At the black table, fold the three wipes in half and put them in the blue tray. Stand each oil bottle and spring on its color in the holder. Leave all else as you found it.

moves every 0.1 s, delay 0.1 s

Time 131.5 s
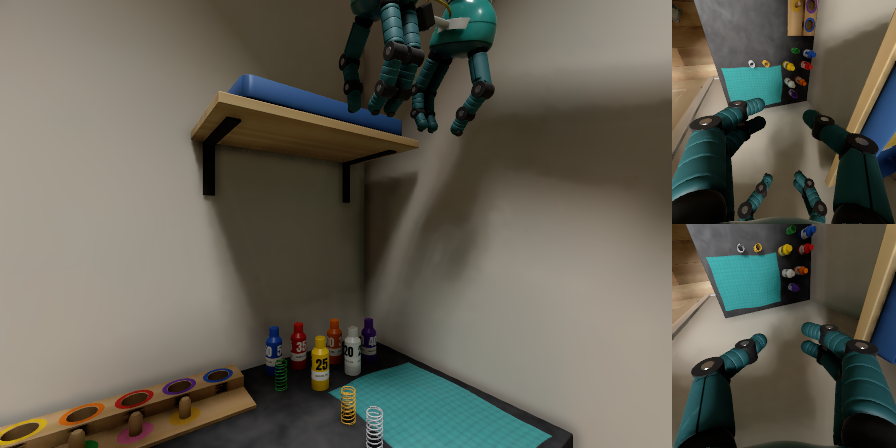C501 R539465357489594532449467580038t500472645i512527646m488527647e585449289 L508465338491594533449467580041t500530645i512471647m488472647e451428284 E500500

R506536503494499494500e499510504 L507536503494499494500
R506536504494499495500 L506536503494499494500
R505535505495499496500 L506535504494499495500
R505538506495499496500 L505537505495499496500
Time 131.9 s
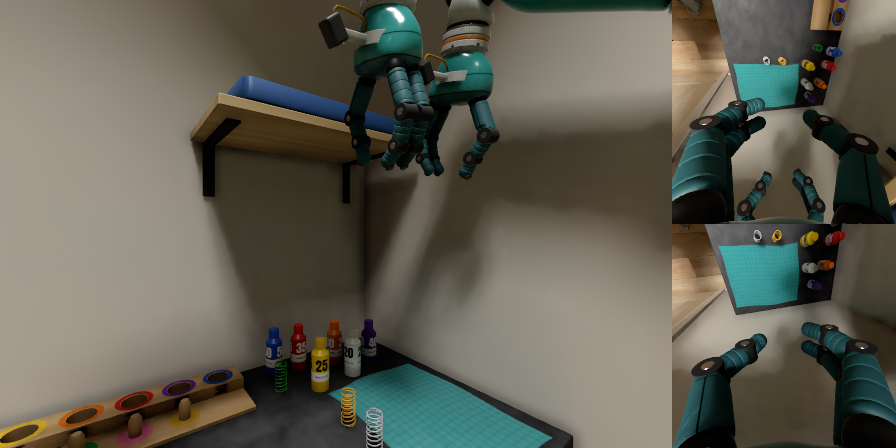C501 R541481358497597523446479581038t500472645i512527646m488527647e585455291 L511481338499597524446479581041t500530645i512471647m488472647e448437289 E500500

R506536507496499497500 L506536505496499497500
R506535507496499498500 L506535505496499497500
R505535507496499498500 L506535505496499497500
R505535507496499497500 L505535506497500497500
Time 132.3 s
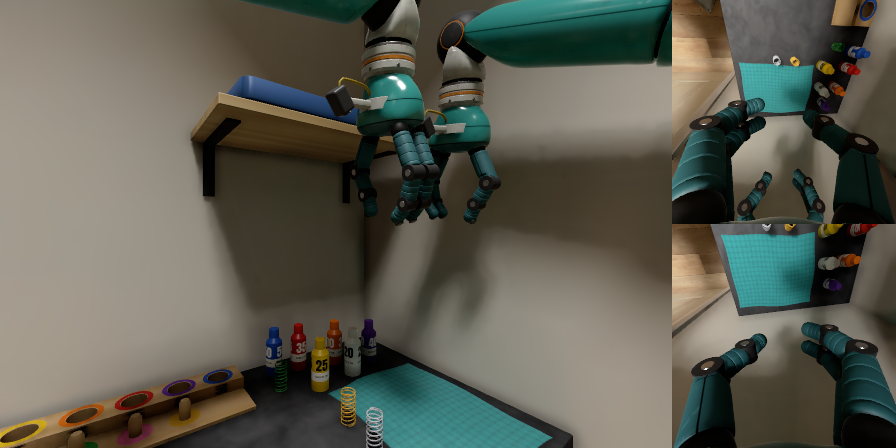C501 R544497361501599516444487582038t500472645i512527646m488527647e584462293 L514497341503598517443487582041t500530645i512471647m488472647e449446293 E500500

R504534506497499497500 L505535505497500497500
R503534506497499497500 L505534505496499497500
R503532505497500498500e495511503 L504532505496499498500
R502531504497500498500 L503531504497499498500
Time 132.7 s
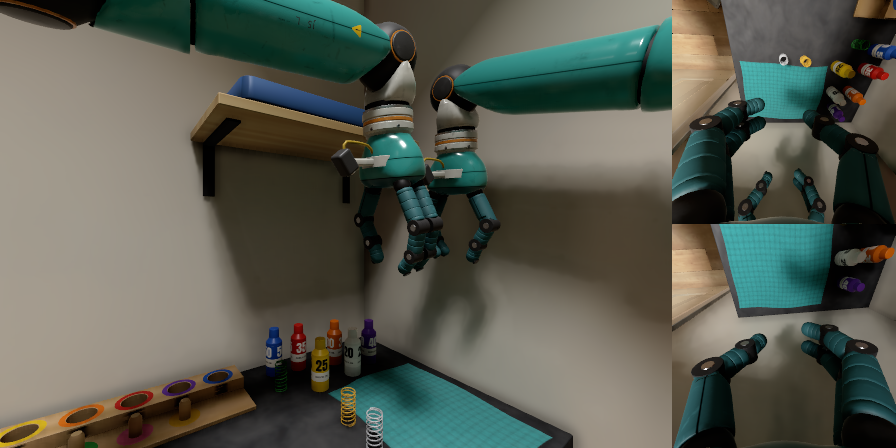C501 R546512364505599511442494581038t500472645i512527646m488527647e581469294 L516512343507599512442494582041t500530645i512471647m488472647e450455295 E500500

R501529503 L503530503
R500528503498499500500 L503528503499500499500
R501528502498500500500 L503527503499500499500
R501526502 L502526503499500499500
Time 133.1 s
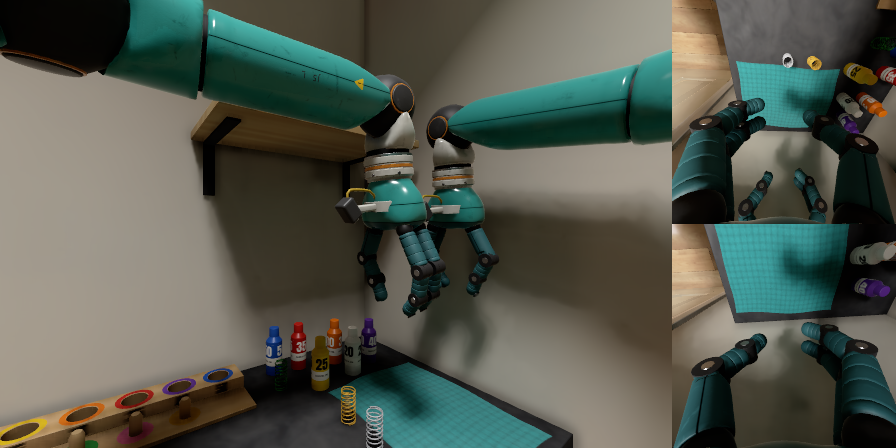C501 R546525365506600507442498581038t500472645i512527646m488527647e579474296 L518525344508599509442498581041t500530645i512471647m488472647e451463297 E500500

R501524502499500500500 L501524503
R500521502 L501521502
R499519502 L501519502499500499500
R500517501499500499500 L500516502
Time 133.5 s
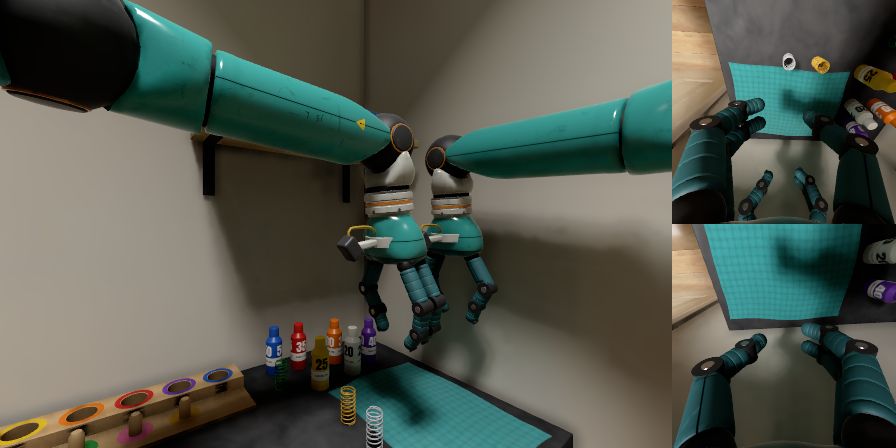C501 R546535366506600506442499581038t500472645i512527646m488527647e577480296 L518535345509599508442499581041t500530645i512471647m488472647e453469297 E500500

R500515501 L500514502
R499511501 L501511501
R500506500 L501506500
L500502500
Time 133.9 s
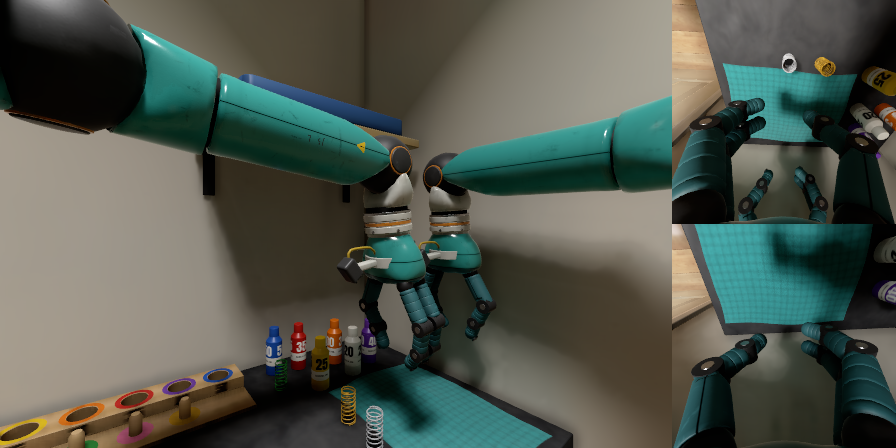C501 R546541366507600505442500581038t500472645i512527646m488527647e576483296 L519541346510599507442500581041t500530645i512471647m488472647e454473297 E500500

hold
hold
E499502
E491519
E476548
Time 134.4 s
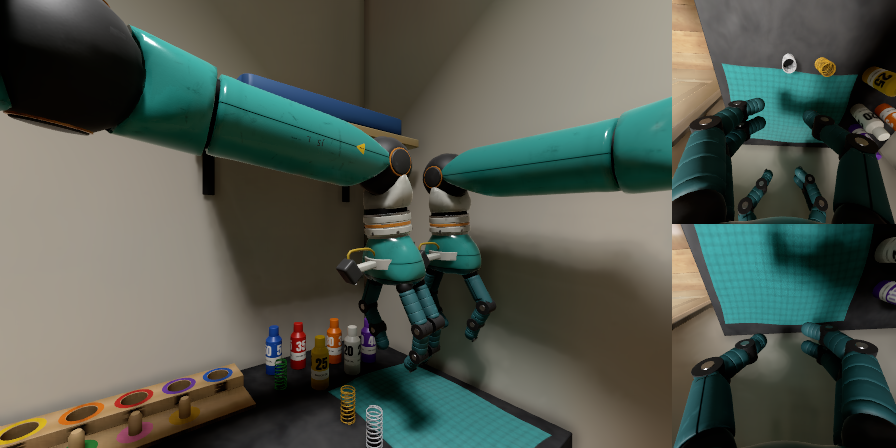C501 R546541366507600505442500581038t500472645i512527646m488527647e576483296 L518541346510599507442500581041t500530645i512471647m488472647e454473297 E500500

E461579
E452595
E455591
E468565
